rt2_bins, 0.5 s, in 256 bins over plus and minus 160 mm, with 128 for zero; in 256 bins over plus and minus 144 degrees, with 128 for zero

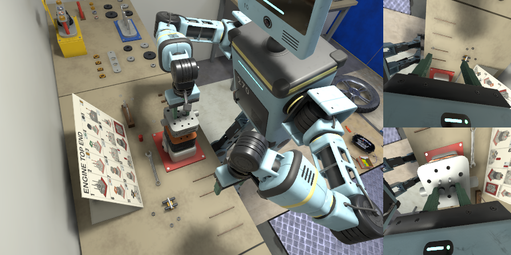R 420 7 255, 0 0 -100, 100 0 0, 40. L 397 330 277, 0 0 -100, 100 1 0, 70. Base. Camera 653 502 920, -30 -51 -81, -91 40 8

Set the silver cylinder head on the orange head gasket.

0 128 128 101 128 128 128 209 128 128 128 128 128 128 93 128 128 128
